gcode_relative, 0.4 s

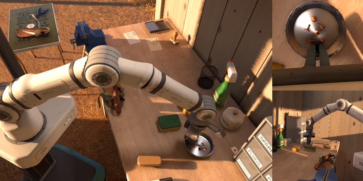R 685 272 913, -1 0 -100, -15 -99 0, 8. Camera 668 -233 1748, -28 59 -76, 90 44 0

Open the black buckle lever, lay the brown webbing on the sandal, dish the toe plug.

G91 G1 X-0.1 Y-0.1 Z-1.5 A0.0 B0.0 C0.5 S22.5
